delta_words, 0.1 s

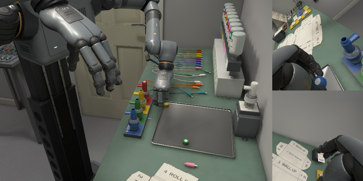R -98 222 423, 0 100 0, 79 0 -61, 96, tips 17 -13 122, 29 106 123, 6 107 125, -18 107 121. L 77 590 844, 1 100 0, 26 0 97, 17, tips 17 -31 123, 25 -66 124, 6 -65 124, -14 -43 56. Base. Camera 729, -2 53 85, 100 4 0

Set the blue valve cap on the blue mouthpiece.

R right 0 L left 59 up 13 near 19 cw 9 tipleft 1 close 15t501488497i499505499m500506498r500501500 B500500500
